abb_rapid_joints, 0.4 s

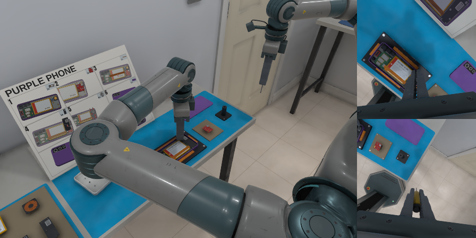R joints 123 57 -102 124 -67 93 -136, 462 -287 999, 0 0 -100, 37 -93 0, 14. L joints 94 24 -88 106 -86 93 -49, 558 57 880, 0 0 -100, 76 -65 0, 3. Torso joints 579. Base. Camera 83 537 1545, 53 -53 -66, -70 -71 0
T_ROB_R: MoveAbsJ [122.5,56.7,-101.9,124.0,-67.1,93.2,-135.6], vmax, fine, tool0;
T_ROB_R: g_MoveTo 14.1;
T_ROB_L: MoveAbsJ [94.0,24.2,-88.1,105.6,-85.6,92.6,-48.8], vmax, fine, tool0;
T_ROB_L: g_MoveTo 3.2;
Set_torso [578.6];
Set_base [0.0,0.0,0.0];

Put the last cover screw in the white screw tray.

T_ROB_R: MoveAbsJ [122.6,56.7,-101.9,124.0,-67.0,93.3,-135.6], vmax, fine, tool0;
T_ROB_R: g_MoveTo 0.1;
T_ROB_L: MoveAbsJ [95.3,24.4,-89.7,106.0,-85.0,91.0,0.1], vmax, fine, tool0;
T_ROB_L: g_MoveTo 4.4;
Set_base [0.0,-0.1,0.0];
